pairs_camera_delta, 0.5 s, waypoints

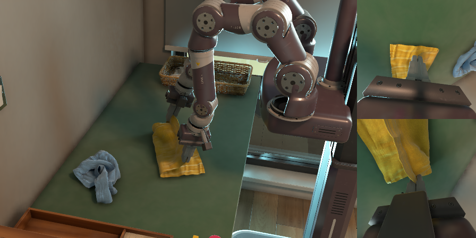R -31 -7 1694, -37 79 49, -91 -22 -34, 6. L 25 127 1481, -25 76 59, -96 -10 -28, 2. Base. Camera 1744, 2 -85 -53

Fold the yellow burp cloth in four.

R: position x=+34 y=+20 z=+19 rotation rx=+0.4 ry=-3.5 rz=+5.5 grip=-3 | L: position x=+34 y=+20 z=+19 rotation rx=+3.6 ry=-2.6 rz=+4.2 grip=-2 | base forward=+0 left=+0 turn_left=+0.0
